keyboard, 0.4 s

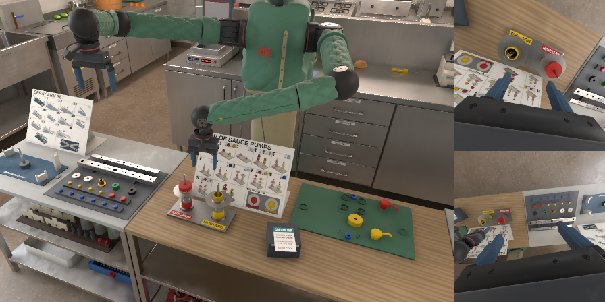R -438 460 1094, 0 100 0, -97 0 24, 110. L -87 787 1097, -1 100 0, -97 -1 23, 72. Base. Camera 1044, 0 55 84, 100 0 0

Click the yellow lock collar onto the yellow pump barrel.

L> d88 f26 s21
